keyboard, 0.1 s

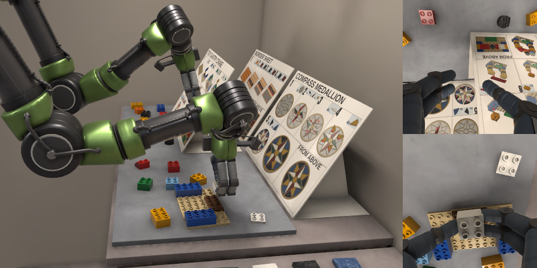R 59 437 824, 1 100 -1, 20 -1 -98, 25, tips 0 -20 127, 12 22 130, -12 22 130. L -12 292 1122, 26 96 14, -10 -12 99, 39, tips 0 27 144, 12 -29 146, -12 -29 146. Base. Camera 495, 1 34 94, 100 -3 0

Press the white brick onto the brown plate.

R> a3 f5 w1 x15 L> z8
